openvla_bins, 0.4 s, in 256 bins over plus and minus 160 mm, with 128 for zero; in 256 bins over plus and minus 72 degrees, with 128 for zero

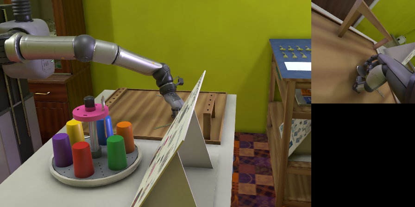R 91 71 1267, 7 94 34, 49 26 -83, 21, tips 13 17 90, 14 63 91, 5 37 63, -8 34 56. Base. Camera 1336, -4 -93 -37

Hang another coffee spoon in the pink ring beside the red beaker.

128 128 128 128 128 128 59 128 131 128 128 124 128 128 128 128 128 128 128 128 128 128
